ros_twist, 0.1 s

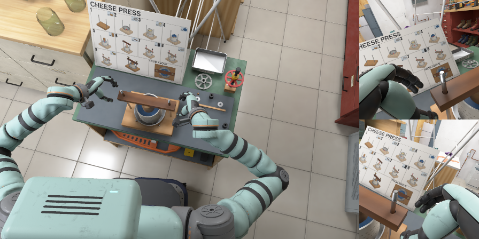R 447 -133 202, 12 49 -87, 99 -15 6, 46, tips 13 10 105, 18 69 106, 3 68 105. L 484 122 203, -3 -50 -86, -99 15 -5, 46, tips 13 -10 105, 18 -68 106, 3 -68 105. Base. Camera 132 -151 1069, 29 2 -96, 6 -100 0

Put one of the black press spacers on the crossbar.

right_twist: {linear: {x: 0.000, y: 0.000, z: 0.000}, angular: {x: 0.00, y: 0.00, z: 0.00}}
right_gripper: {position: 0.047}
right_thumb: {thumb_x: 0.000, thumb_y: 0.000, thumb_z: 0.000}
right_index: {index_x: 0.000, index_y: 0.000, index_z: 0.000}
right_middle: {middle_x: 0.000, middle_y: 0.000, middle_z: 0.000}
left_twist: {linear: {x: 0.000, y: 0.000, z: 0.000}, angular: {x: 0.00, y: 0.00, z: 0.00}}
left_gripper: {position: 0.046}
left_thumb: {thumb_x: 0.000, thumb_y: 0.000, thumb_z: 0.000}
left_index: {index_x: 0.000, index_y: 0.000, index_z: 0.000}
left_middle: {middle_x: 0.000, middle_y: 0.000, middle_z: 0.000}
cmd_vel: {linear: {x: 0.000, y: 0.000}, angular: {z: 0.00}}
